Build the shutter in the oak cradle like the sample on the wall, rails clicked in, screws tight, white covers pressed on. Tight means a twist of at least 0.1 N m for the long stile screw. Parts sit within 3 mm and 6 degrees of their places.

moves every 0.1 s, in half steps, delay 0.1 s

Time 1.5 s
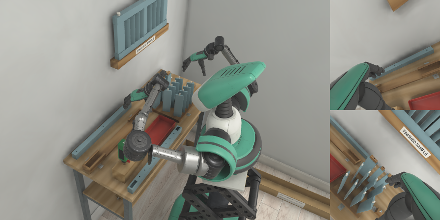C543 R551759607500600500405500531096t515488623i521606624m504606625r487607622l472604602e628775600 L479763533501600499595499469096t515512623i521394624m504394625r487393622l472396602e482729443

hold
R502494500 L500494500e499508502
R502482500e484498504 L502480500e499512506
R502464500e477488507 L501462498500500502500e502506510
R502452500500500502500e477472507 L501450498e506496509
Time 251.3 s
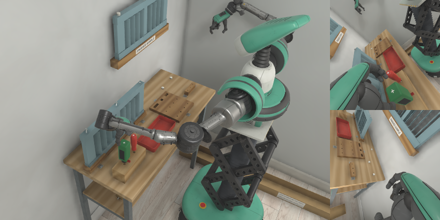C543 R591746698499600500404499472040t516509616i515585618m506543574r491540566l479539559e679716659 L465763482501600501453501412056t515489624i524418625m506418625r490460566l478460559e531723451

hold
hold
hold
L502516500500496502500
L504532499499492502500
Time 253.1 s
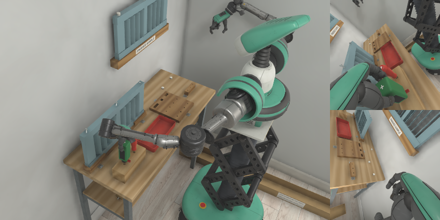C543 R591746698499600500404499472040t516509616i515585618m506543574r491540566l479539559e679716659 L466774482499600500457499410037t517476626i523424627m503425627r490460566l478460559e534724449

Lt501461488m501516495
Lt501461488
L500502500502500500500
hold
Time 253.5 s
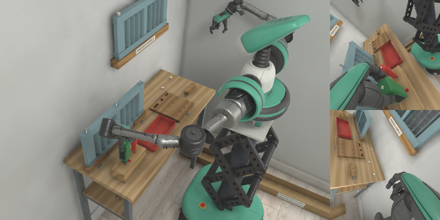C543 R591746697499600500404499472040t516509616i515585618m506543574r491540566l479539559e679716659 L466774482499600499457498410035t518476627i522425627m503426626r490460566l478460559e534724449

hold
hold
hold
hold
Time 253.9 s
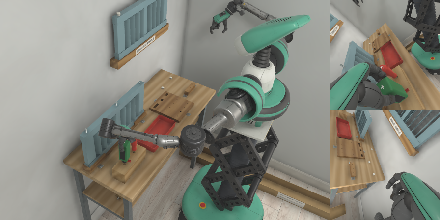C543 R591746697499600500404499472040t516509616i515585618m506543574r491540566l479539559e679716659 L466774481499600499457499410035t518476627i522425627m503426626r490460566l478460559e534724449

hold
hold
hold
hold
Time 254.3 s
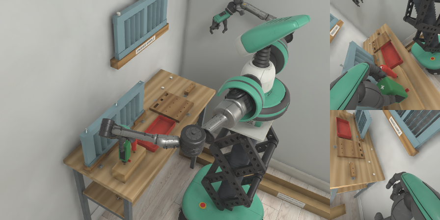C543 R591746698499600500404499472040t516509616i515585618m506543574r491540566l479539559e679716659 L466774481499600499457499410035t518476627i522425627m503426626r490460566l478460559e534724449

hold
hold
hold
hold
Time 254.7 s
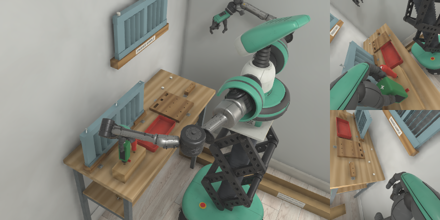C543 R591746698499600500404499472040t516509616i515585618m506543574r491540566l479539559e679716659 L466774482499600499457499409035t518476627i522425627m503426627r490460566l478460559e534724449

L500480500
L500458500
L500440502
L504434501
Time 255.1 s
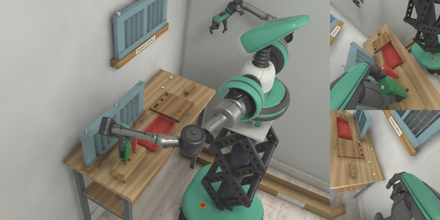C543 R590746697499600500404499472040t516509616i515585618m506543574r491540566l479539559e679716659 L466770481499600499457499410035t518476627i523425627m503426627r490460566l478460559e534724449

L504432501
L502436500502498500500
L500440502502486500500
L500442502500474500500
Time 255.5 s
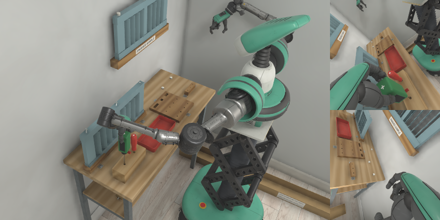C543 R591746697499600500404499472040t516509616i515585618m506543574r491540566l479539559e679716659 L466757481498600500458499409036t518476627i523425627m503426627r490460566l478460559e533722449

L500442500500466500500
L500440500500464500500
L498438500500462500500
L494438501500462500500
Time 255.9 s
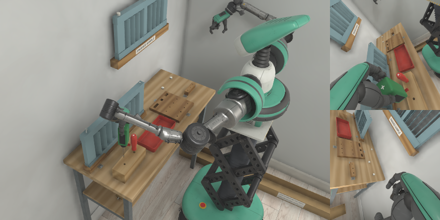C543 R591746697499600500404499472040t516509616i515585618m506543574r491540566l479539559e679716659 L466746482499600499478499402036t518476627i523425627m503426627r490460566l478460559e535719447

L493440504500462500500
L493440504500462500500
L492440502500462500500
L490440502500462500500
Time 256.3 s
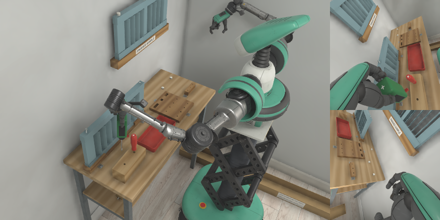C543 R590746697499600500404499472040t516509616i515585618m506543574r491540566l479539559e679716659 L464734482499600498506498400036t518476627i523425627m503426627r490460566l478460559e537717445

L485442506500462500500e493490506
L483442506500462500500e490490509
L479442507500462500500e485490514
Re500500498 L477446507500462500500e482490519
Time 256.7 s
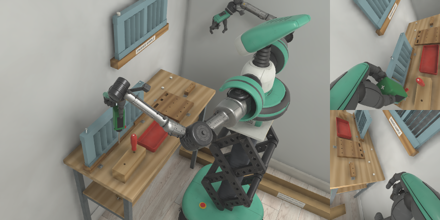C543 R590746697499600500404499472040t516509616i515585618m506543574r491540566l479539559e679715659 L461722483500600498533498406035t518476627i523425627m503426627r490460566l478460559e536715446

L474448510500462500500
L473450508500462500500
L471452509500462500500
L467454508500462500500
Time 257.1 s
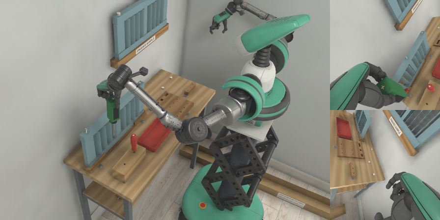C543 R591746697499600500404499472040t516509616i515585618m506543574r491540566l479539559e679715659 L455711485501600498558498419036t518476627i523425627m503426627r490460566l478460559e531713451

L463458509500462500500
L462462511500462500500
L458466512498462500500
L453470511498462500500
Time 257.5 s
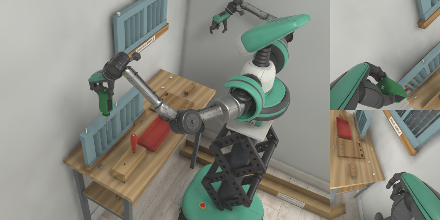C543 R590746697499600500404499472040t516509616i515585618m506543574r491540566l479539559e679715659 L448703486502600499578498438036t518476627i523425627m503426627r490460566l478460559e525709459

L449478512500462500500
L445488513500462500500
L445498513498462500500
L445508511498462500500
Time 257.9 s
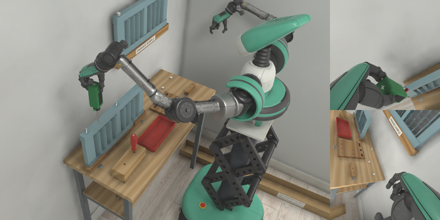C543 R591746697499600500404499472040t516509616i515585618m506543574r491540566l479539559e679715659 L437698489503600499592497462035t518476627i523425627m503426627r490460566l478460559e521702469

L447522510500462500500
L453532509500464500500
L464534506498470500500
L478530501498476500500
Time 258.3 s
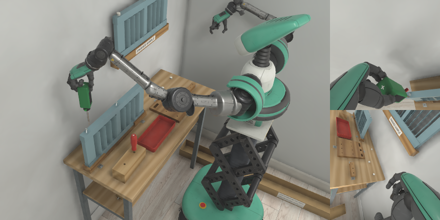C543 R590746698499600500404499472040t516509616i515585618m506543574r491540566l479539559e679715659 L427702491504600500599496488035t518476627i523425627m503426627r490460566l478460559e518699478

L492522500500486500500
L500512500500494500500
L502506500
hold
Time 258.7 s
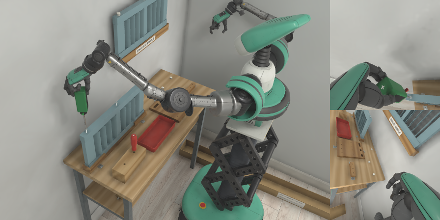C543 R590746697499600500404499472040t516509616i515585618m506543574r491540566l479539559e679715659 L424708491504600500600496500035t518476627i523425627m503426627r490460566l478460559e517702479

hold
hold
L501502498500498502500
L501506496503498503500
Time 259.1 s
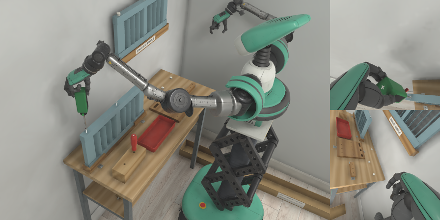C543 R590746698499600500404499472040t516509616i515585618m506543574r491540566l479539559e679715659 L424708491504600499600496500035t518476627i523425627m503426627r490460566l478460559e517702479

L499510496
L500510498
L500512498502500500500
L498508499
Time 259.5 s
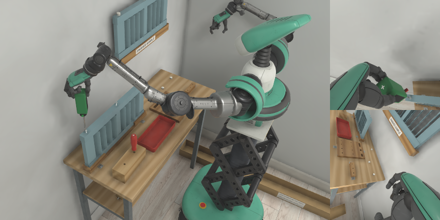C543 R591746697499600500404499472040t516509616i515585618m506543574r491540566l479539559e679715659 L424710491502600501600498501035t518476627i523425627m503426627r490460566l478460559e517704476

L500506500
L502504501
L504506501e502502491
L502508500e504502491
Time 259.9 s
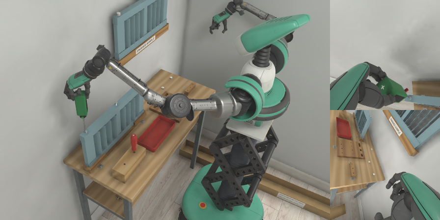C543 R590746697499600500404499472040t516509616i515585618m506543574r491540566l479539559e679715659 L423712491502600502600498500035t518476627i523425627m503426627r490460566l478460559e518706475

L500512498
L498516499
hold
hold
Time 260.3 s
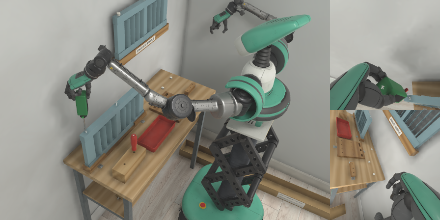C543 R591746698499600500404499472040t516509616i515585618m506543574r491540566l479539559e679715659 L424712491501600502600499500035t518476627i523425627m503426626r490460566l478460559e518706474

hold
hold
hold
hold
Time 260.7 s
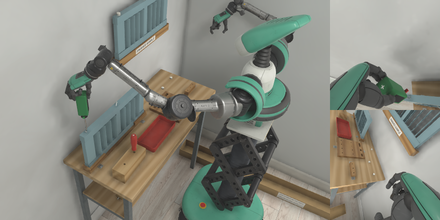C543 R591746698499600500404499472040t516509616i515585618m506543574r491540566l479539559e679716659 L424713491502600502600498500035t518476627i523425627m503426626r490460566l478460559e518706474

hold
hold
L497514497
hold
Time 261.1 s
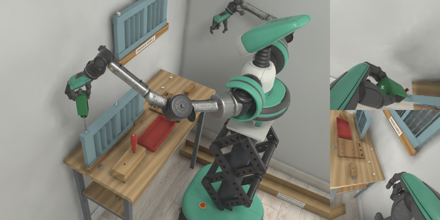C543 R591746698499600500404499472040t516509616i515585618m506543574r491540566l479539559e679716659 L424713491502600502600498500035t519476627i523425627m503426626r490460566l478460559e518706474

hold
hold
hold
hold
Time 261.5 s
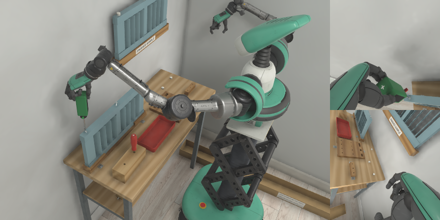C543 R591746698499600500404499472040t516509616i515585618m506543574r491540566l479539559e679716659 L424713491502600502600498500035t518476627i523425627m503426626r490460566l478460559e518706473

L498514499
hold
hold
hold
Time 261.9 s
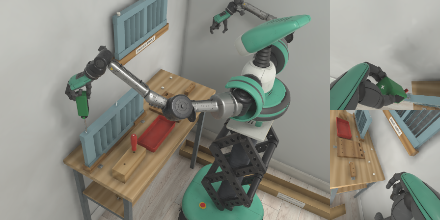C543 R591746698499600500404499472040t516509616i515585618m506543574r491540566l479539559e679716659 L424713491502600502600498500035t518476627i523425627m503426626r490460566l478460559e518707473

hold
hold
hold
L495514497
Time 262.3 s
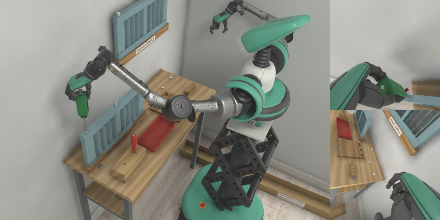C543 R591746698499600500404499472040t516509616i515585618m506543574r491540566l479539559e679716659 L424713491502600502600498500035t518476627i523425627m503426626r490460566l478460559e518707473

hold
hold
hold
hold
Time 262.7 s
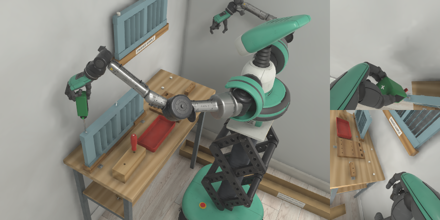C543 R591746698499600500404499472040t516509616i515585618m506543574r491540566l479539559e679716659 L424713491502600502600498500035t518476627i523425627m503426626r490460566l478460559e518707473

hold
hold
hold
hold
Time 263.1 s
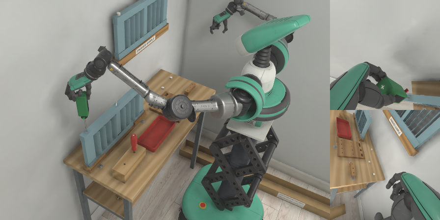C543 R591746698499600500404499472040t516509616i515585618m506543574r491540566l479539559e679716659 L424714491502600502600498500035t518476627i523425627m503426626r490460566l478460559e518707473

hold
L497512497
hold
hold
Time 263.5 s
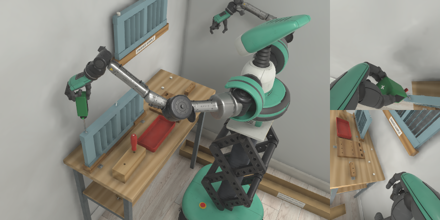C543 R591746698499600500404499472040t516509616i515585618m506543574r491540566l479539559e679716659 L424714491502600502600498500035t519476627i523425627m503426626r490460566l478460559e518707473

hold
L498510499
hold
hold
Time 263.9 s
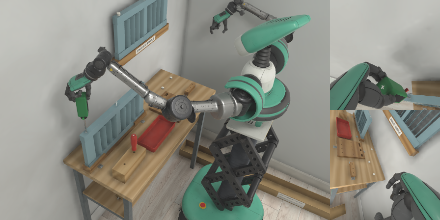C543 R591746698499600500404499472040t516509616i515585618m506543574r491540566l479539559e679716659 L424714491502600502600498500035t519476627i522425627m503426626r490460566l478460559e518707473

hold
hold
hold
hold
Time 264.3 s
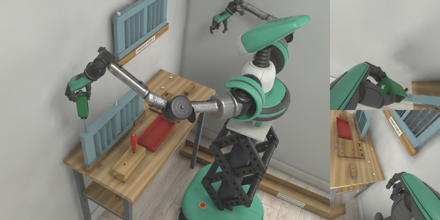C543 R591746698499600500404499472040t516509616i515585618m506543574r491540566l479539559e679716659 L424714491502600502600498501035t520476627i522424627m503427626r490460566l478460559e518707473

hold
hold
hold
hold
